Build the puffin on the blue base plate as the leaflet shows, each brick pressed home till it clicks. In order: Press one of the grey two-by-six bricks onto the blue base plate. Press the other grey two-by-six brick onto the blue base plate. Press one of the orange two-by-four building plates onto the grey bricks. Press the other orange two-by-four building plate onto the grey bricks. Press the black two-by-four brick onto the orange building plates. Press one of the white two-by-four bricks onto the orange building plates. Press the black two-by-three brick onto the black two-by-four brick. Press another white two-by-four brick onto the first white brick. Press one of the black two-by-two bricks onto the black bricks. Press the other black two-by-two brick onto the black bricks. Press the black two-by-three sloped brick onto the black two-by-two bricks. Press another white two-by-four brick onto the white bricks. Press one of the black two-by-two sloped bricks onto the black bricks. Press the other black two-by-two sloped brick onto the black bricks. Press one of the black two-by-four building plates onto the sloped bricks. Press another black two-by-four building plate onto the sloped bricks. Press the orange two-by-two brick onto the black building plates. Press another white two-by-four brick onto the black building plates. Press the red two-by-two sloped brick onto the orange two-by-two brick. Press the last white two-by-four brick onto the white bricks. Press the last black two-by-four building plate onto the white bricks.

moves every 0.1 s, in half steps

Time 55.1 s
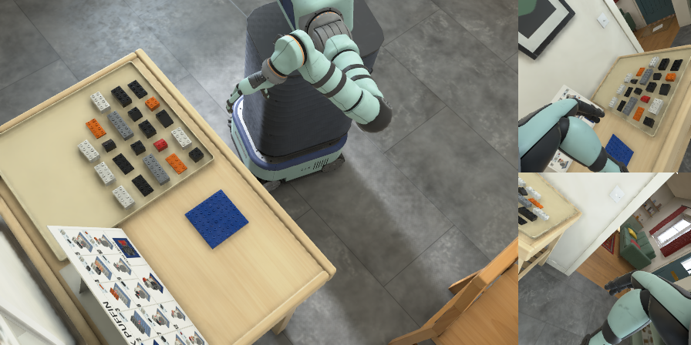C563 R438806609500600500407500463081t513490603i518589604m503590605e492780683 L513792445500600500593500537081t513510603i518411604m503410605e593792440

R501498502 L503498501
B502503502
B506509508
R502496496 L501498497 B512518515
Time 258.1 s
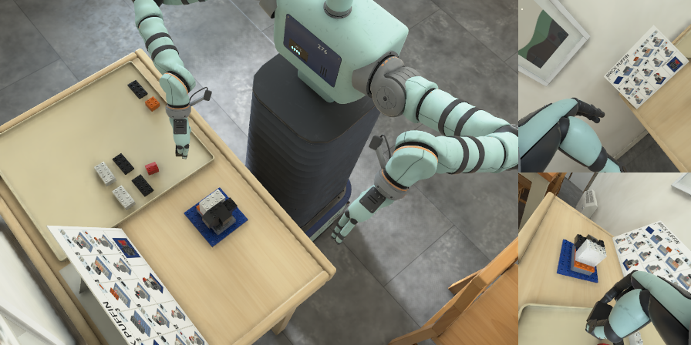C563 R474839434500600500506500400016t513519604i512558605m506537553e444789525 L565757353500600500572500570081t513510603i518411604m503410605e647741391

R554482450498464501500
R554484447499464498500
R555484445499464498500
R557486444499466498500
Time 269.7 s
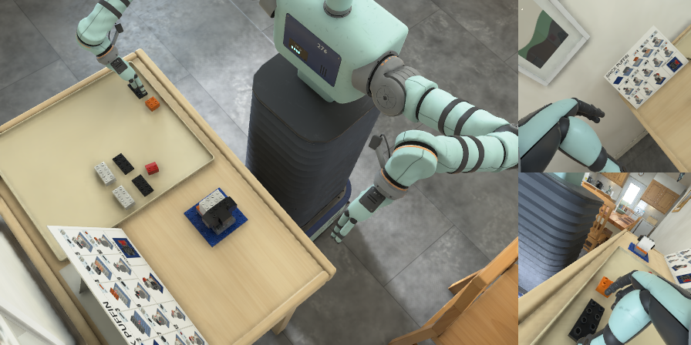C563 R430855500519597516565499424048t513498604i513580604m505537563e450786558 L565757353500600500572500570081t513510603i518411604m503410605e647741391

hold
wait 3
R502498499
hold
hold
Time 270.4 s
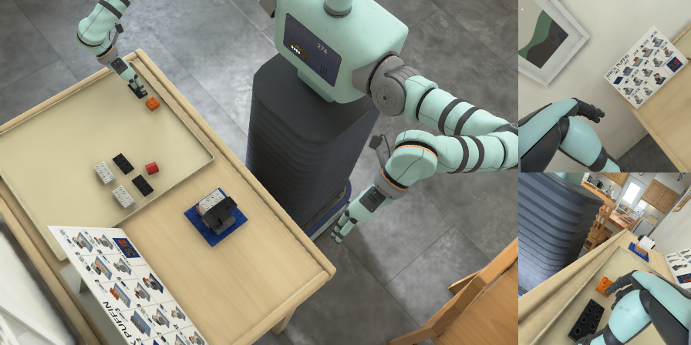C563 R430855500519597516565500424048t513498604i513580604m505537563e450786558 L565757353500600500572500570081t513510603i518411604m503410605e647741391

hold
R503508501
R503520501
R503528501
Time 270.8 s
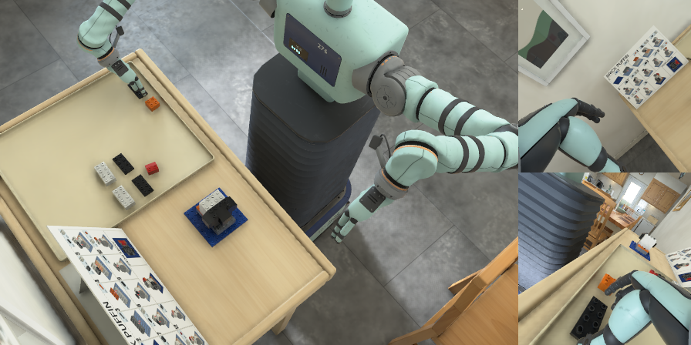C563 R431859500519597516565500424048t513498604i513580604m505537563e450787558 L565757353500600500572500570081t513510603i518411604m503410605e647741391

R503530501
R501524502
R500516500e496506490
R501510502t498500500
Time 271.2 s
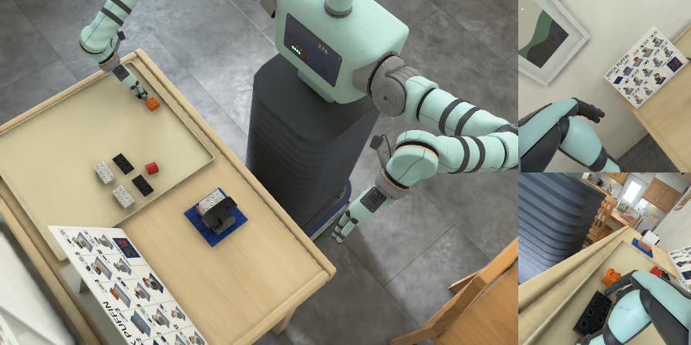C563 R431862499518597516565500424049t514497604i513580604m505537563e450790556 L565757353500600500572500570081t513510603i518411604m503410605e647741391

hold
hold
Rt497501500
Rt498502498i500498497
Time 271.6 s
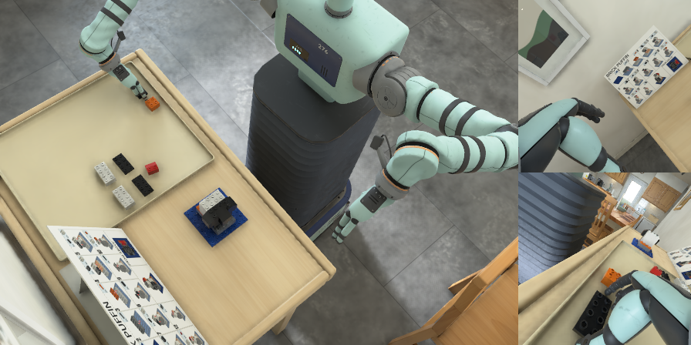C563 R431862499518597516565500424049t514497604i513580604m505537563e450790556 L565757353500600500572500570081t513510603i518411604m503410605e647741391

Rt498505494i500495494
Ri500495494
Rt499507494i500496494
R502502503499500498500t499508493i500496494
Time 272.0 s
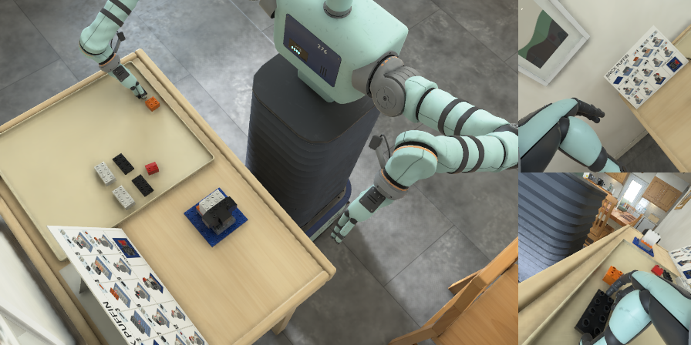C563 R430864500518597516565501424041t514502597i513575597m505537563e450790556 L565757353500600500572500570081t513510603i518411604m503410605e647741391

Rt499505497i500498499
Rt499506501i500494502m500500499
R503496501t499504503m500500498
Rt499506500i500493499m500500497
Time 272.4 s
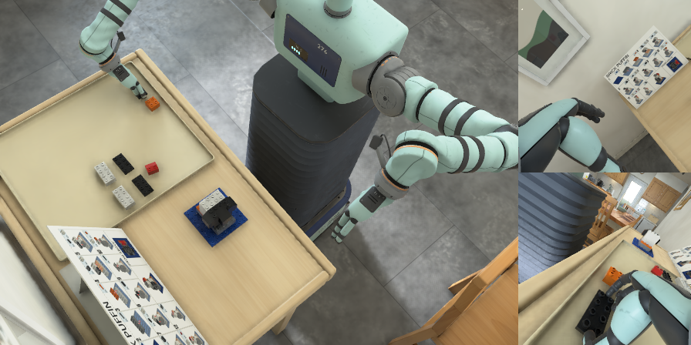C563 R431863500519597516565500424038t513505596i513573597m505537561e450790556 L565757353500600500572500570081t513510603i518411604m503410605e647741391

hold
Rt500506498m500500498
Rt500506499
Rt500507499i501494499m500500498
R503498501
R503488501t500508499i501492499m500500498
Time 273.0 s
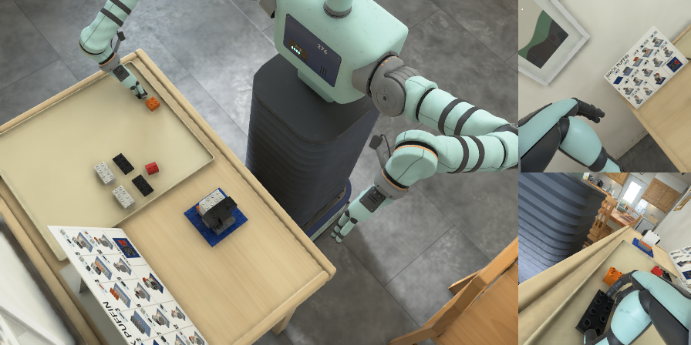C563 R431863500519597516565500424036t514506595i513572595m505537558e450790556 L565757353500600500572500570081t513510603i518411604m503410605e647741391

R503472501
R508450490t500510499i501491499
R519438474
R532444449t500511499i501489498m500500498
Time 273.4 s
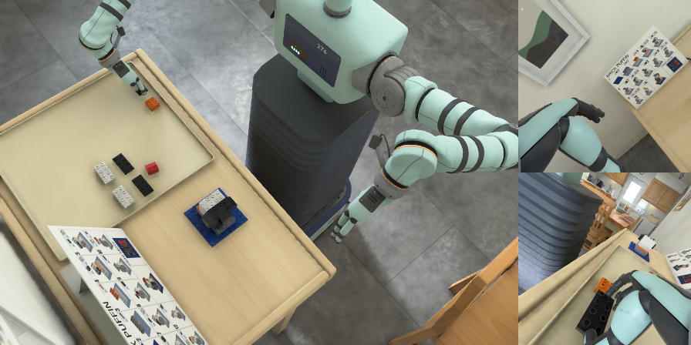C563 R432856498519597516565500424036t513506595i513572596m505537557e449785558 L565757353500600500572500570081t513510603i518411604m503410605e647741391

R544460426501500497500
R549472416t500513499i501487498
R549478416
R551478415t500515498i501486497m500501499
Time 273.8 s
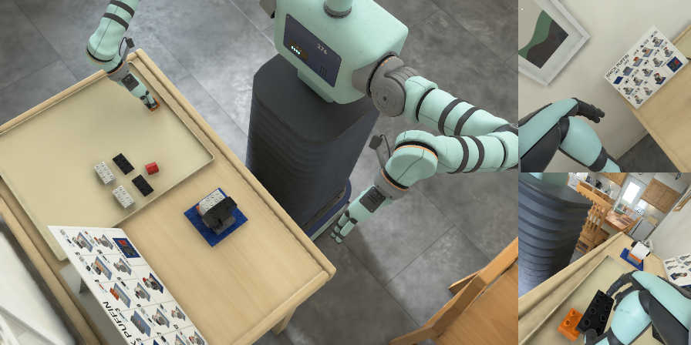C563 R443848479519597517565500424036t513506595i513572596m505537555e447786551 L565757353500600500572500570081t513510603i518411604m503410605e647741391

R552478416501500497500
R552480416e488506439
R552480416
R552478416
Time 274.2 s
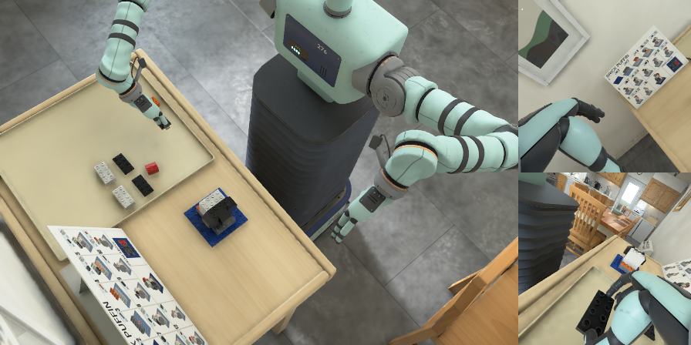C563 R454844460521596518565500424037t513506595i513572596m505538554e444787537 L565757353500600500572500570081t513510603i518411604m503410605e647741391

R551480415t501515498i501485497m500500499
R549480416500500500500
R550480417
R552480416499500498500
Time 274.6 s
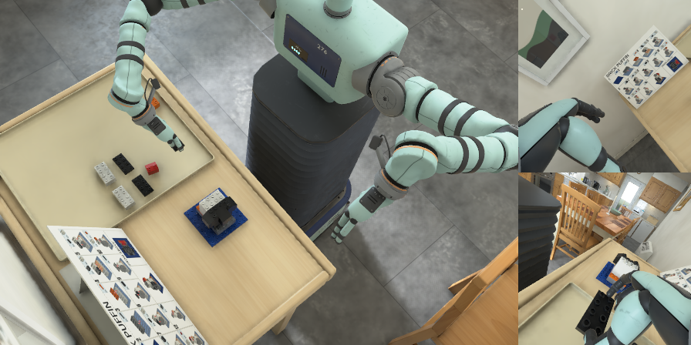C563 R465840441521596519565501424037t513506595i512572595m505538553e444789520 L565757353500600500572500570081t513510603i518411604m503410605e647741391

R550480417
R550480417
R550482417500502500500
R550486417
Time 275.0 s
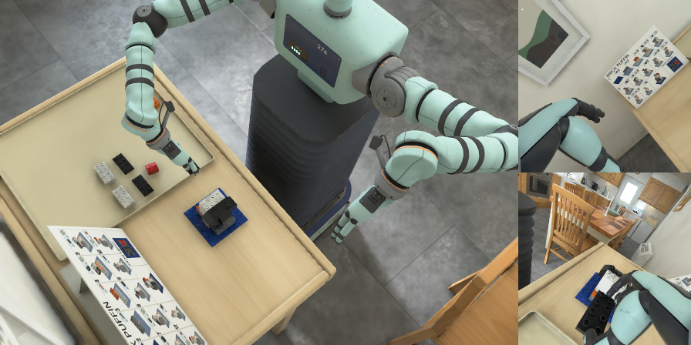C563 R476836421522596520565501424037t513506595i512572595m505538553e449789501 L565757353500600500572500570081t513510603i518411604m503410605e647742391

R552488416499500498500e540492412
R550490417
R546494422
R538504436
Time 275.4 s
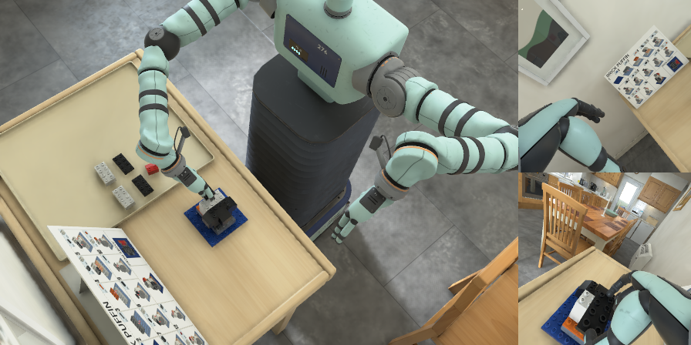C563 R488834402523595520565500424037t513506595i512572595m505538553e459787482 L565757353500600500572500570081t513510603i518411604m503410605e647741391

R531512451
R517516471
R505518490
R500512500
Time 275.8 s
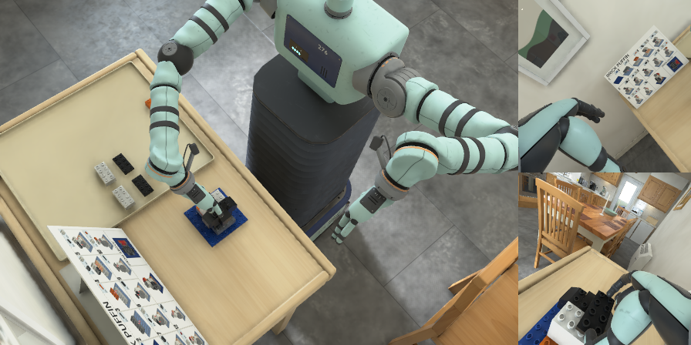C563 R492838394523595520565500424037t513506595i512572595m505538553e467789474 L565757353500600500572500570081t513510603i518411604m503410605e647741391

hold
hold
hold
hold
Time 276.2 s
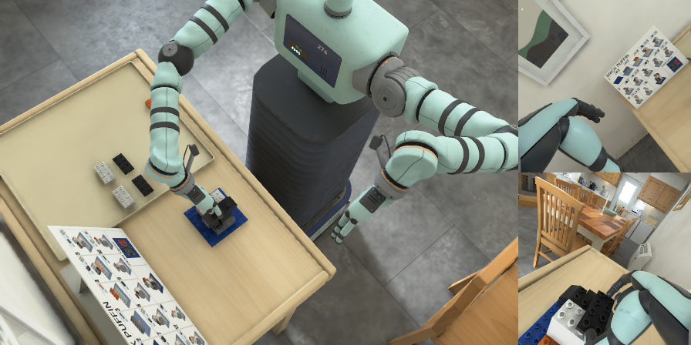C563 R492839394522596519565500424037t513506595i512572595m505538553e467789474 L565757353500600500572500570081t513510603i518411604m503410605e647741391

hold
hold
R499496506
hold
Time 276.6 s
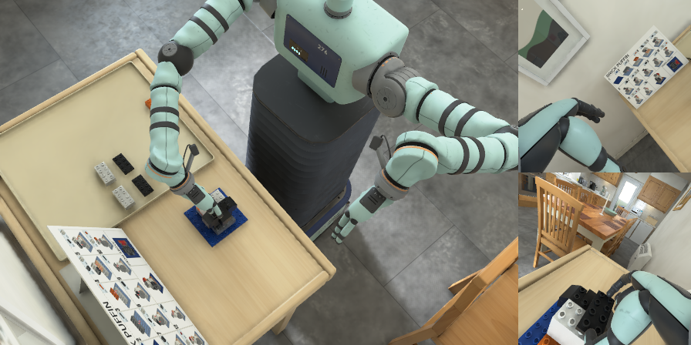C563 R492839395522596519565500424037t513506595i512572595m505538553e467789475 L565757353500600500572500570081t513510603i518411604m503410605e647741391

hold
hold
R498504501504498495500
R498508501506498491500
R501508502505498492500
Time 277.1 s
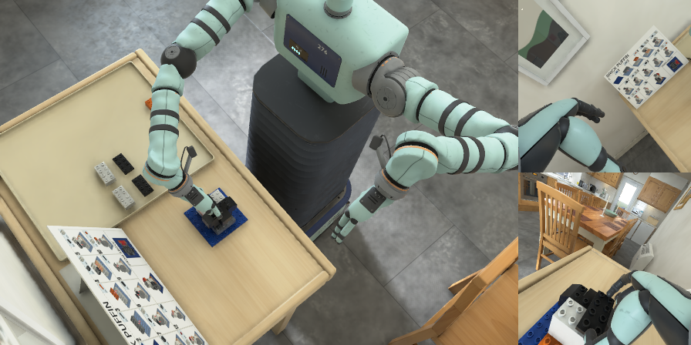C563 R492840394526594522566500425037t513506595i512572595m505538553e469790473 L565757353500600500572500570081t513510603i518411604m503410605e647741391

R501506502
hold
hold
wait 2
R500504504
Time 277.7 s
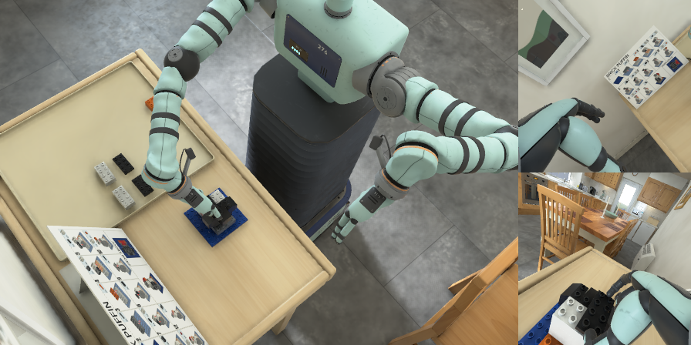C563 R492841394527594523566499425037t514506595i512572595m505538553e471791472 L565757353500600500572500570081t513510603i518411604m503410605e647741391

R500512504
R500518504
R500522504
R500522504
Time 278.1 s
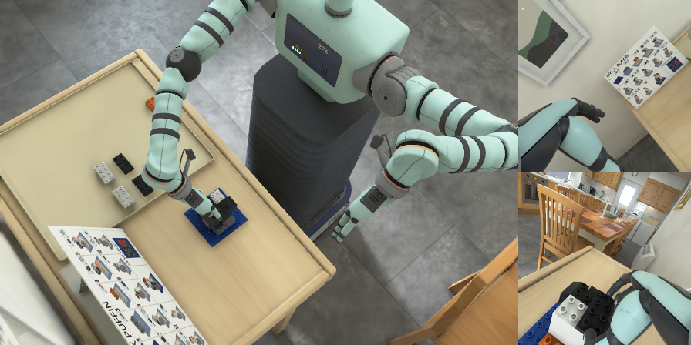C563 R492842394527594523566499425037t514506594i513572595m505538553e472791471 L565757353500600500572500570081t513510603i518411604m503410605e647741391

R500526504
R500526504501500502500
R500522504
R500516504
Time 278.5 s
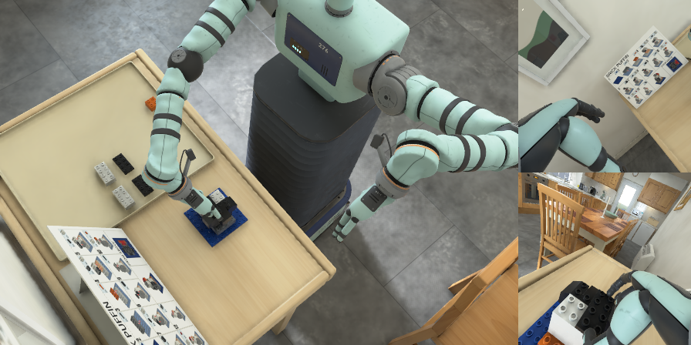C563 R492843394526594522566499425037t515505594i513572594m505538553e472791470 L565757354500600500572500570081t513510603i518411604m503410605e647741391

R501508506
R501504506
R500500504
R499498506
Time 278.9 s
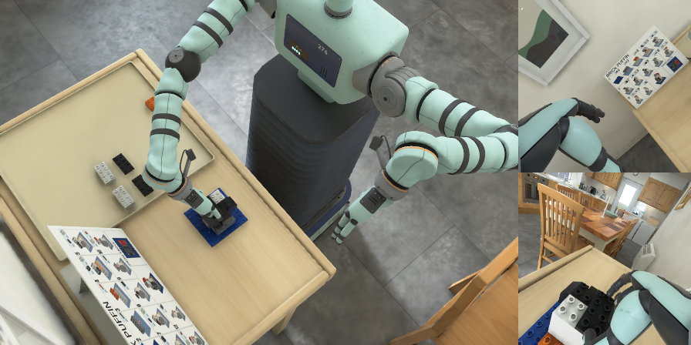C563 R492842394526594523566499425037t515505594i513572595m505538553e471791471 L565757353500600500572500570081t513510603i518411604m503410605e647741391

hold
R500500504
hold
Rt499512499i501489499
Rt500504500i501496500
R500498504t500499501i500500501
R500494504t500498502i500501502
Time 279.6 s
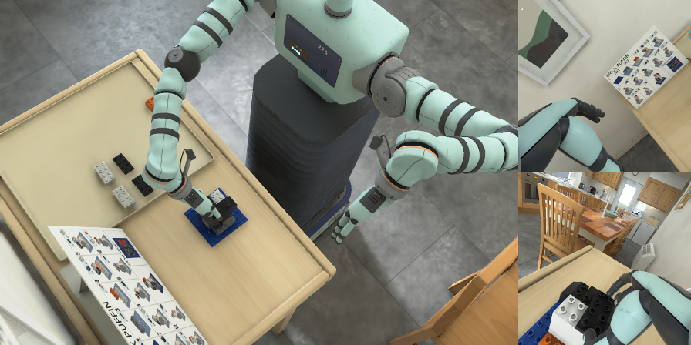C563 R492842394526594523566500425037t514506595i513572595m505538553e471791472 L565757353500600500572500570081t513510603i518411604m503410605e647741391

R500492504t499498503i500502503
R500484504t500497504i500503504
R500474504t501496505i500506506m500500501
R500466504t500495506i500506506m500499505
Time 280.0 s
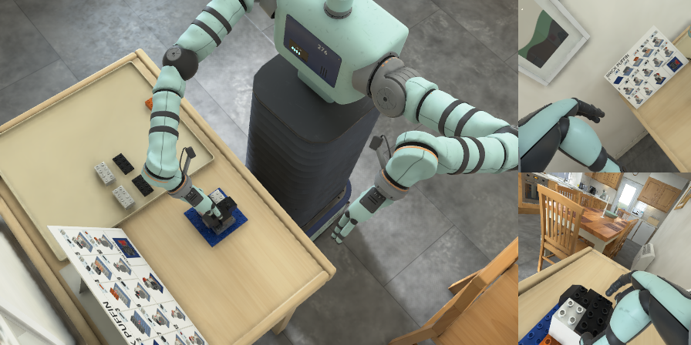C563 R492839394526594523566500425043t514502600i513577600m505538553e470790472 L565757353500600500572500570081t513510603i518411604m503410605e647741391

R502464503m500500505
R502472503t499498502m500500505
R499480503m500500505e498484497
R499488503t499500500
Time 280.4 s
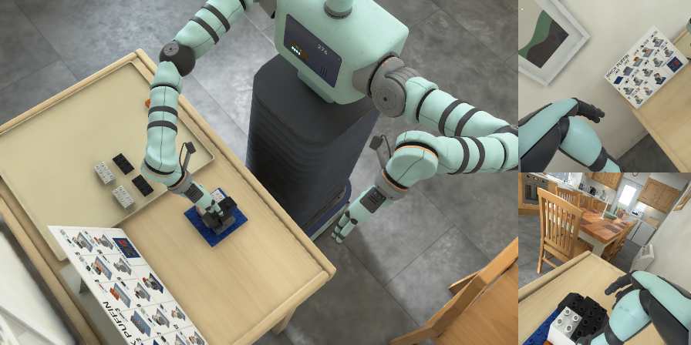C563 R492833394526594523566500425048t514498604i513581604m505537560e468787473 L565757353500600500572500570081t513510603i518411604m503410605e647741391

hold
hold
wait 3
R503498505
hold
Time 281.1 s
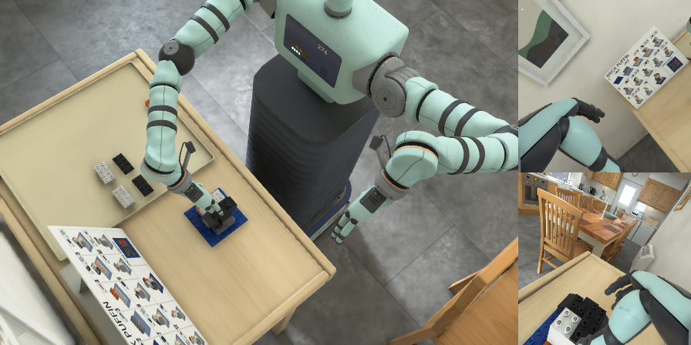C563 R492833394526594523566500425048t513498604i513581604m505537562e468786473 L565757353500600500572500570081t513510603i518411604m503410605e647741391

hold
hold
R499496503 L500500504
R499494503e497504499 L499506503e497506499
Re490510499 L501514502e496522493
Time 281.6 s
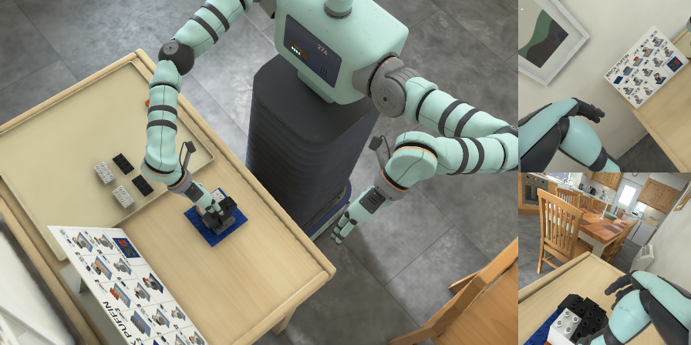C563 R492833394526594523566500425048t513498604i513581604m505537562e467786473 L565758353500600500572500570081t513510603i518411604m503410605e646742391

Re486514500 L500522504e493544485
R499494503e484516501 L500528504500500500500e492556479
Re481520500 L501532502e489562479
Re480520498 L500532504e488558481
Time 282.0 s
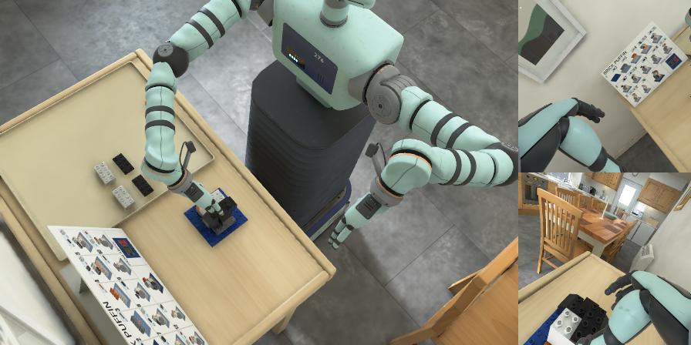C563 R492833394526594523566500425048t513498604i513581604m505537562e463790473 L564765353500600500572500570081t513510603i518411604m503410605e645755386

Re482520497 L501532506e491554485
Re485518498 L503530505e493548488
R500496504e486518497 L503526505e494542490
Re490516495 L503520505e493532493
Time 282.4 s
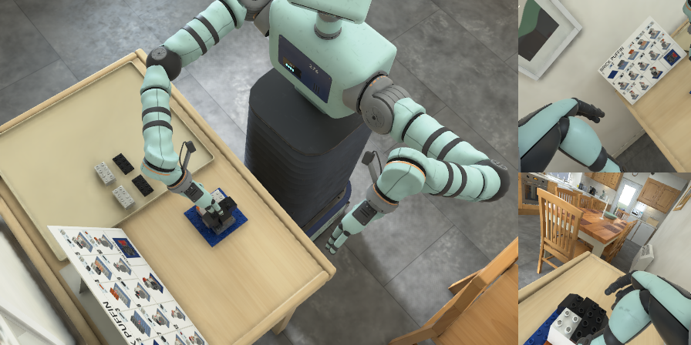C563 R492833394526594523566500425048t513498604i513581604m505537562e459794473 L565772353500600500572500570081t513510603i518411604m503410605e643767383

R499498503 L501512506e495520496
L501504506
hold
hold
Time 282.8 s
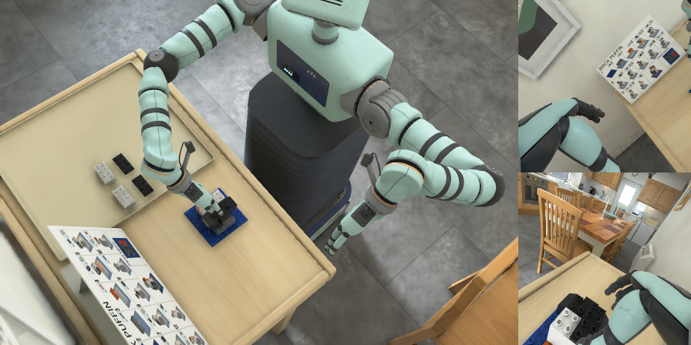C563 R492833394526594523566500425048t513498604i513581604m505537562e457796473 L565774353500600500572500570081t513510603i518411604m503410605e643770383

hold
hold
hold
R487498510
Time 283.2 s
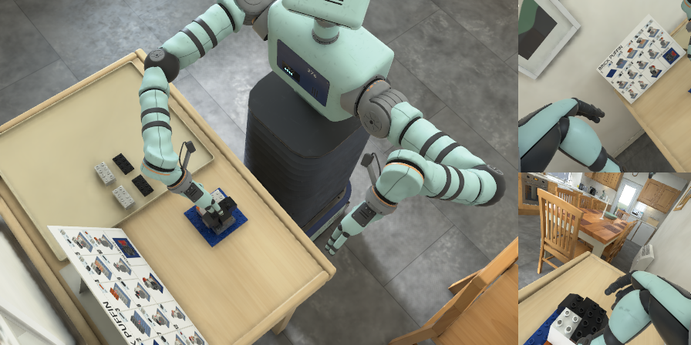C563 R492833394526594523566500425048t513498604i513581604m505537562e458796473 L565775353500600500572500570081t513510603i518411604m503410605e643770383

R473498517
R453500527498500501500
R435502536497500502500
R425500542498500504500
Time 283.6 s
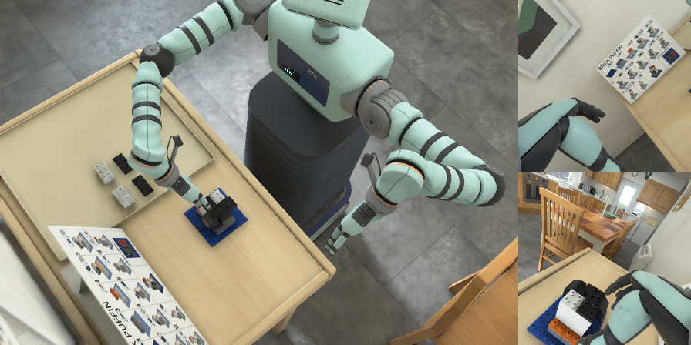C563 R482834399526594521566499425048t513498604i513581604m505537562e453797479 L565775353500600500572500570081t513510603i518411604m503410605e643770383

R417502544498500504500
R415510545496500505500
R419518543496502505500
R422530541498502504500e485508528
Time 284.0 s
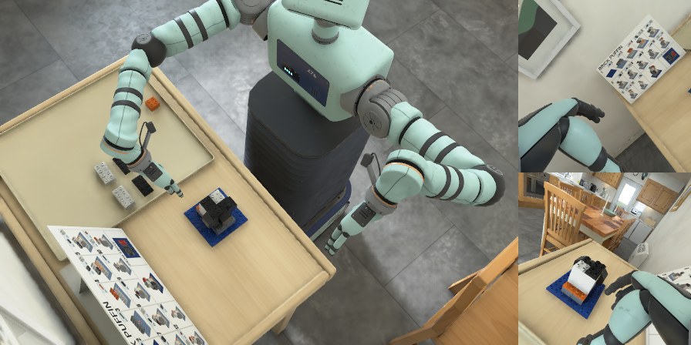C563 R463836408523596518565499424048t513498604i513581604m505537562e447798488 L565775353500600500572500570081t513510603i518411604m503410605e643770383

R424540540498500504500
R429544537498500504500
R437546534498500504500
R453546527498500504500
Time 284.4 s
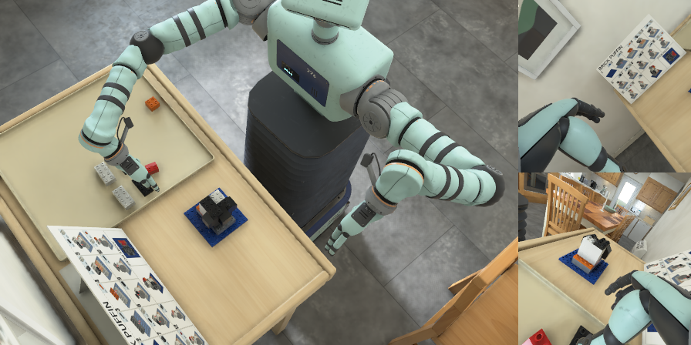C563 R447846416521596517565499424048t513498604i513581604m505537562e446802493 L565775353500600500572500570081t513510603i518411604m503410605e643770383

R468542520
R482534513499500503500
R494524506
R499510503
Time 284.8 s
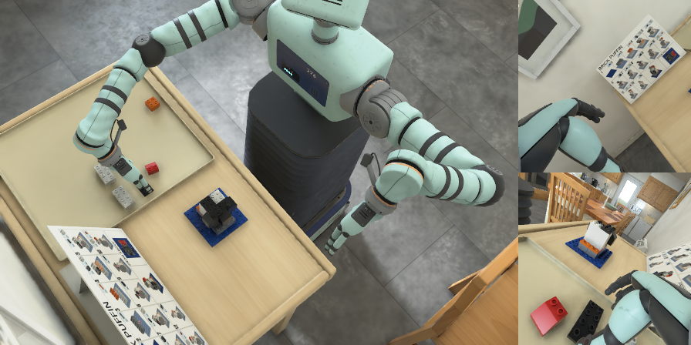C563 R442855418519597516565499424048t513498604i513581604m505537562e447806493 L565775353500600500572500570081t513510603i518411604m503410605e643770383

hold
hold
R502510503
R504522502
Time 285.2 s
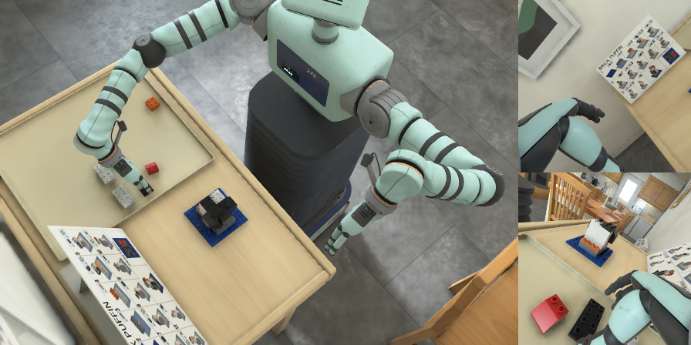C563 R442856419519597516565500424048t513498604i513581604m505537562e447807493 L565775353500600500572500570081t513510603i518411604m503410605e643770383

R504528502501500502500
R502528503
R499522503
R501516502
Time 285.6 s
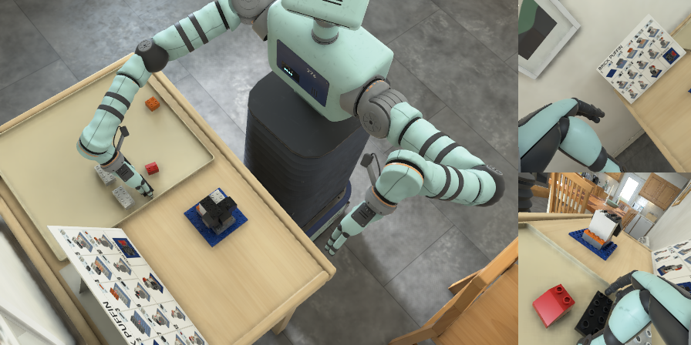C563 R442862418519597516565500424048t513498604i513581604m505537562e448810492 L565775353500600500572500570081t513510603i518411604m503410605e643770383

R502510503
hold
Rt499501500
hold
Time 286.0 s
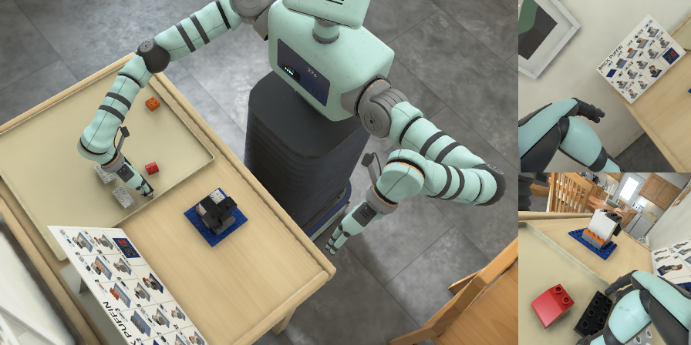C563 R442862418518597516565501424049t513497604i513580604m505537562e449810491 L565775353500600500572500570081t513510603i518411604m503410605e643770383

Rt499502498i500498497 L499496503
Rt499506494i500495494
hold
Rt499507494i500495494
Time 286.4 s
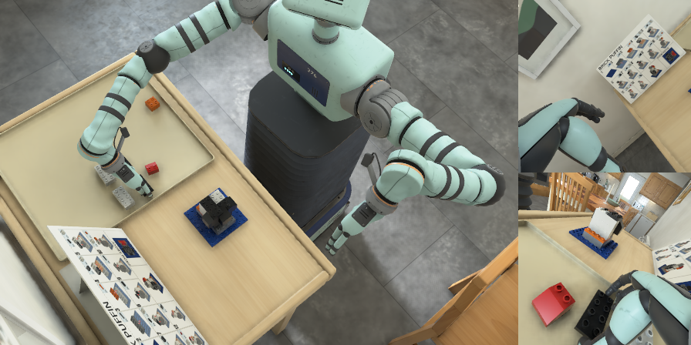C563 R442863418518597517565501424044t514500599i513576599m505537562e449810491 L565775353500600500572500570081t513510603i518411604m503410605e643770383

Rt499507493i500496494
Rt499505499i500497501
Rt499505502i500495503m500500499
Rt499505503i500493502m500500498
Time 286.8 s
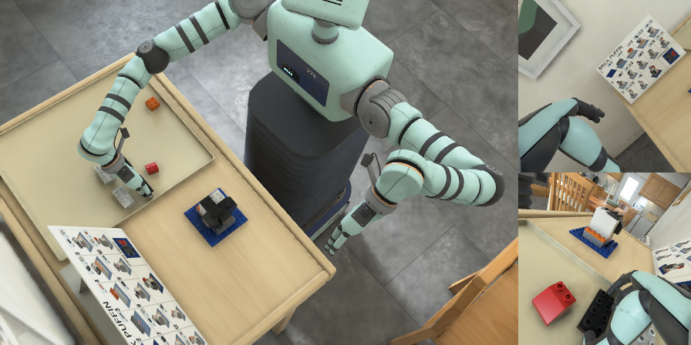C563 R442864418518597517565501424040t513504596i512575598m505537562e449810491 L565774353500600500572500570081t513510603i518411604m503410605e643770383

R500498504t500507499i501492498m500500497
hold
hold
R500488504
